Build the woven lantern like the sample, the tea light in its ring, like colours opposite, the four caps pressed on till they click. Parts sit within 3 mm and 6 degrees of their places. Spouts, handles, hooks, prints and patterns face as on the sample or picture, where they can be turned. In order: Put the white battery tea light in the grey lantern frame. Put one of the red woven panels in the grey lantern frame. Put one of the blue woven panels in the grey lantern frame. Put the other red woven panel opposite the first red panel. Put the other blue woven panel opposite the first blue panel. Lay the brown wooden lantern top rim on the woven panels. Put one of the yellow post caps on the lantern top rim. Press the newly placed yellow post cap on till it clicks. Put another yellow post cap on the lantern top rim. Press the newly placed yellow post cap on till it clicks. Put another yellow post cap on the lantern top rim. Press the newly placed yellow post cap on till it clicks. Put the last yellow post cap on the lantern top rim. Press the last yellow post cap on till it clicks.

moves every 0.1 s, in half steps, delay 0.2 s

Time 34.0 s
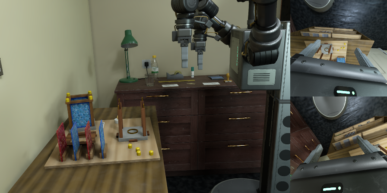C516 R566559576500600500484500401110e565477638 L535542491500600500484500401110e592466460

hold
R500496500 L500496500
R500484500e500484500 L500484500e500484500
R500470500e500468500 L500468500e500468500
R502456500e500458500 L502456500e500456500
R502448500e504452500 L502448500e503454504
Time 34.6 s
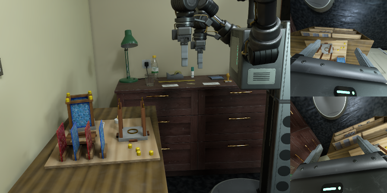C516 R566557576500600500484500401110e566476638 L535539490500600500484500401110e592465461

R500446500e504452502 L500446500e503452504
R500452500e502454500 L500452502e500456502
R500460502e500458500 L500460502e498458500
R500462500e498460500 L500462500e498460498
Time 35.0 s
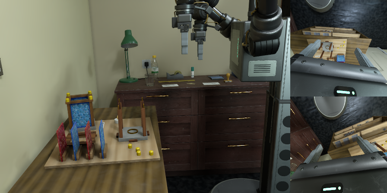C516 R566546576500600500484500401110e566466638 L535529490500600500484500401110e593455461

R500458500e500458500 L500458500e500458500
R502458500e500458500 L502458500e500458500
R502458502e500458500 L502458500e500458500
R500458500e500458500 L500458500e500458500
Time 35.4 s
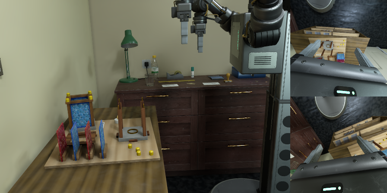C516 R566537576500600500484500401110e566455638 L535519491500600500484500401110e592444461

R500464500e496462500 L500464500e498462498
R500478500e494472497 L500478500e495470493
R500492500
hold
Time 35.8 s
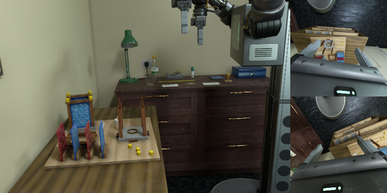C516 R566530576500600500484500401110e566448638 L535512491500600500484500401110e592437461

hold
L500496502
hold
B501500502
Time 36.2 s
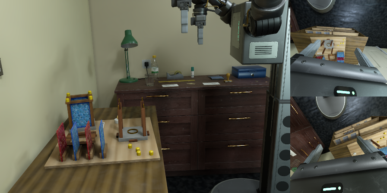C516 R566530576500600500484500401110e565447638 L535512490500600500484500401110e592436460

B503500510
B508500522
B512500536
L498502496 B517501549
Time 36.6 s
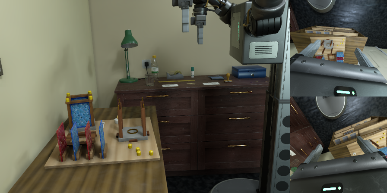C516 R566529575500600500486500401110e564447637 L536512489500600500486500401110e592436460

B520501560
R500500496 L500500496 B523501568
B525502573
L502498500 B527502578
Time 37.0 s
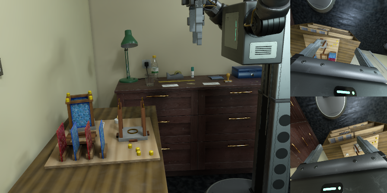C516 R560529564500600500501500400110e551447626 L543512474500600500501500400110e602436455

B527502578
B526502576
L502500500 B525502573
B524502568
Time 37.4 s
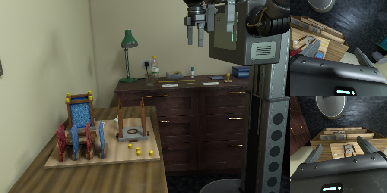C516 R554530545500600500523500403110e532447605 L558512454500600500523500403110e620436449

B520501558
B516501547
L500498502 B512501536
R500498504 L500498504 B508501523
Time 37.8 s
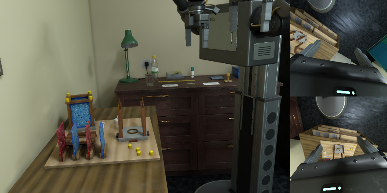C516 R553530529500600500541500409110e520447582 L574512441500600500541500409110e637436447

R500498504 L498498504 B504500509
B505500493
R500500504 L498498504 B512500477
B521500459
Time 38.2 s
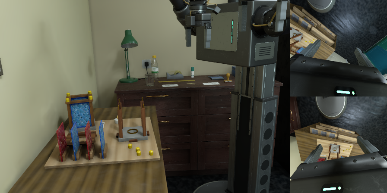C516 R553529524500600500546500411110e516447574 L579512437500600500546500411110e643436447

R488502501 L486502498 B528499445
B533498434
B537498428
L497498506 B538498428
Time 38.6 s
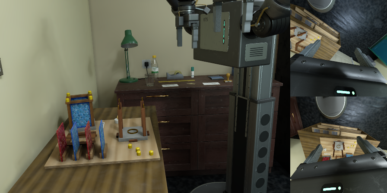C516 R539529529500600500535500406110e509447580 L554512439499600500535500406110e623436442

B536498430
B532498437
L506498501 B526499448
B519499464
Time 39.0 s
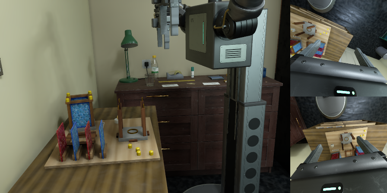C516 R516529540500600500515500401110e498447596 L513512449500600500515500401110e581436437

B510499481
R510498497 L510498497
L513498495
hold
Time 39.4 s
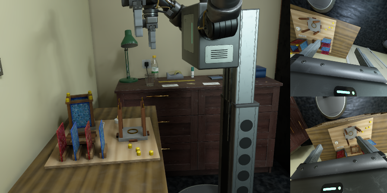C516 R507530546500600500506500400110e494447606 L495512456500600500506500400110e558435439

hold
hold
hold
hold
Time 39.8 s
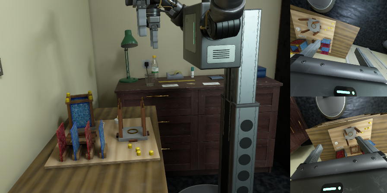C516 R509529545500600500506500400110e494447606 L497512455500600500506500400110e559436438

hold
hold
hold
B500500500
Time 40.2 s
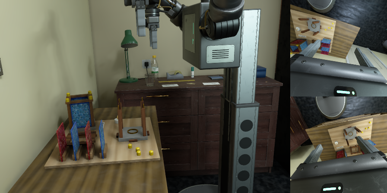C516 R508529546500600500506500400110e494447606 L497512455500600500506500400110e558436438

hold
L502498498
L505498495502502502500
L507496493504504502500
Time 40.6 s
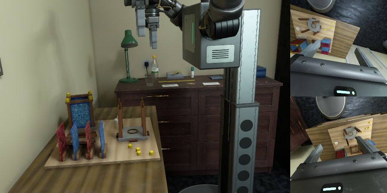C516 R508529546500600500506500400110e494447605 L497512455500600500506500400110e559436438

L507496491503506504500e521502494
L509496489503506504500e527502493
L512494487505506505500e529506489
L512494485507508507500e534508488
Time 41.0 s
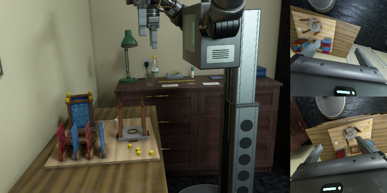C516 R508529545500600500506500400110e494447606 L498511453497600502503502400110e561436437

L514494484507510509500e538510486
L516496484507510509500e540514485
L516498484509512509500e542518483
L518498482511514511500e547520481
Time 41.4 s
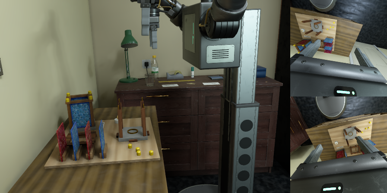C516 R508529546500600500506500400110e494447606 L501510450493599507497507400110e569438434

L518498482510516513500e551524480
L518500484510518515500e551528478
L520502486512520516500e549534480
L518504488512522518500e549538478
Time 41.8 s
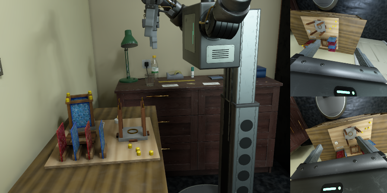C516 R508529546500600500506500400110e494447606 L505510446484597517483515403110e581444429

L515506490512524520500e549544476
L515508494512526522500e547546475
L512510497513528524500e545554475
L510512499513530526500e541558475
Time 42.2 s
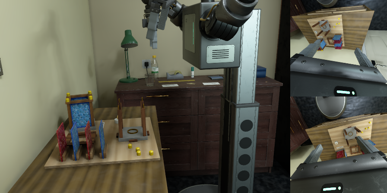C516 R508529545500600500506500400110e494447606 L508511444476593528467519408110e589450425

L505512505513532528500e537560476
L503512510513534530500
L498514514510534531500
L494512519510536535500
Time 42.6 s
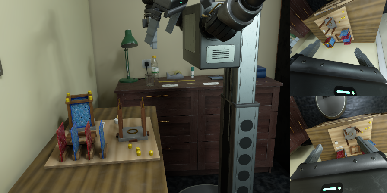C516 R508529545500600500506500400110e494447606 L510513444466584543443519420110e598463420

L491510525509540539500e511574475
L489506529507542541500e503576474
L484500530505540545500e497574477
L478490530502540551500e494566481
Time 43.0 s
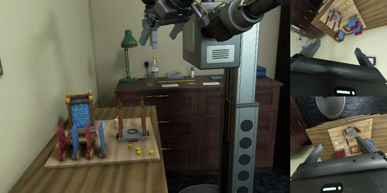C516 R508529546500600500506500400110e494447606 L508516449460570559420505440110e602477415

L474482531497540556500e490560483
L474474531495538558500e482560484
L474470533495538560500e478554485
L474466533492538564500e473548487
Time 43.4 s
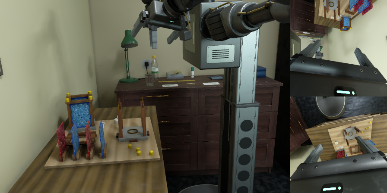C516 R508529545500600500506500400110e494447606 L504513455456554572410472466110e601492411

L474462535490536565500e469542488
L477458538488534565500e465536492
L479456540488534567500e461534489
L481452542488534567500e457524491
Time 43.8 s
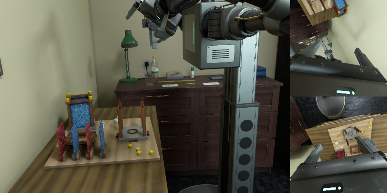C516 R508529545500600500506500400110e494447606 L498506462456538581427432492110e595502408

L483450542486532569500e455518493
L487448543486530569500e457510493
L491446543484530569500e454500495
L495446542484528567500e456494495
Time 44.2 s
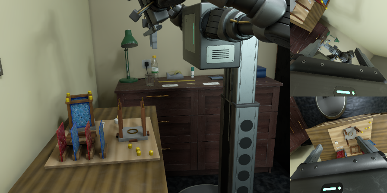C516 R508529545500600500506500400110e494447606 L494495472461525589475404515110e583508406

L497446542484526569500e460490497
L501448540484524567500e466484498
L503448539484522567500e468480500
L501456544483520556500e464470500
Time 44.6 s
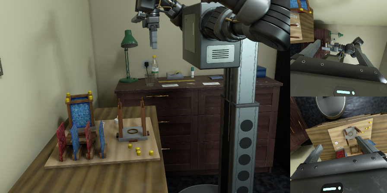C516 R508530545500600500506500400110e494447605 L493485479468519593521406527110e577506405

L479496562480512516500e447448506
L449560572477494457500e432422510
L438608567478474415500
L446628550477460403500
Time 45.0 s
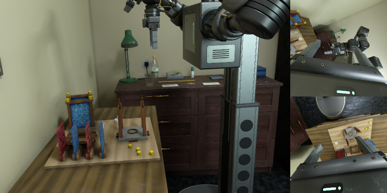C516 R509529545500600500506500400110e494447605 L491481490474525593546418534110e568499405

L462630534477456409500
L477628521476454417500
L486622512475452426500e436456529
L493616505472452434500
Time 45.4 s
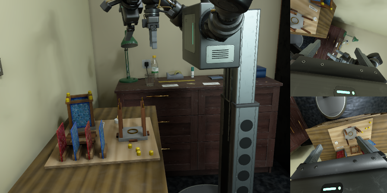C516 R508529546500600500506500400110e494447606 L480507500478556580476418551110e553485409

L500608498469454442500
L505600493468454450500
L508594487469456458500
L512584481468458464500
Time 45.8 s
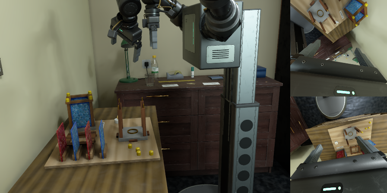C516 R508529546500600500506500400110e494447605 L479531501486579559427451548110e539477416

L515574478470460468500
L513564477471464474500
L513558477470466480500
L513550477472470485500
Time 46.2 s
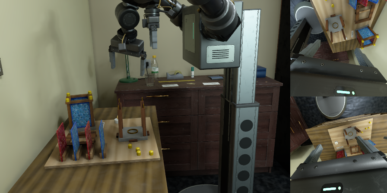C516 R508529545500600500506500400110e494447605 L482548497493593537406482529110e527473423

L513544477475472489500
L511536479477476491500
L511530479479478493500
L508524483483482494500
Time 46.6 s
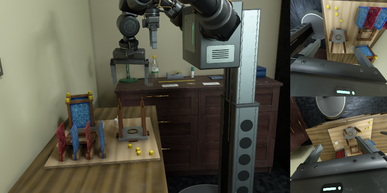C516 R508529546500600500506500400110e494447605 L484558492497598517401495510110e519471429

L506520485484486496500
L503516488488488499500
L505512491490490499500
L505508493492492499500
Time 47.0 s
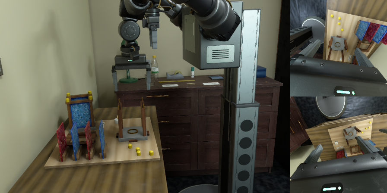C516 R508529546500600500506500400110e494447605 L486563488500600505400500498110e513471434

L503504494
L500502498
hold
hold
